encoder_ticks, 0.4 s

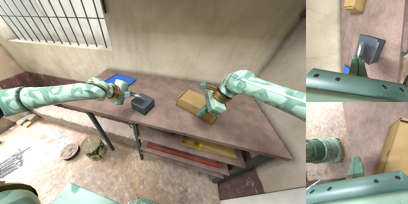R joints 92 35 -89 87 125 -86 -18, 531 -115 984, -2 35 -94, 100 5 0, 0. L joints 80 69 -84 123 55 -51 -25, 545 249 1024, 75 -29 -60, -57 21 -80, 0. Torso joints 337. Base. Head 15 43. Camera 146 22 1378, 70 20 -68, 27 -96 0
3090,2447,1037,3040,3465,1066,1843,0,2958,2834,1096,3445,2672,1463,1762,0,337,0,0,2048,2224,2538

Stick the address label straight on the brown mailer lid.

3091,2447,1037,3041,3465,1066,1843,0,2963,2835,1098,3446,2682,1459,1759,2,337,0,0,2048,2225,2538
